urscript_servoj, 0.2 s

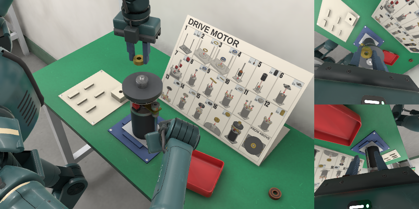R joints 95 64 -102 117 -72 52 -36, 418 -158 916, 10 57 -82, -99 17 0, 44. L joints 131 14 -116 91 -50 78 107, 437 30 1059, 1 1 -100, 69 -72 0, 31. Torso joints 346. Base. Camera 186 -603 1587, 30 62 -73, 90 -43 0
servoj([1.6505, 1.1232, -1.7815, 2.0429, -1.2553, 0.9044, -0.6234]) # right
rq_move(154) # right
servoj([2.2892, 0.2420, -2.0316, 1.5836, -0.8790, 1.3687, 1.8635]) # left
rq_move(184) # left
set_torso([0.346])
set_base([0.000, 0.000, 0.0000])

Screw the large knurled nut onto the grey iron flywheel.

servoj([2.3312, 0.1117, -2.0067, 1.4965, -0.7934, 1.3896, 2.0921]) # left
rq_move(254) # left
set_base([0.000, 0.000, 0.0001])
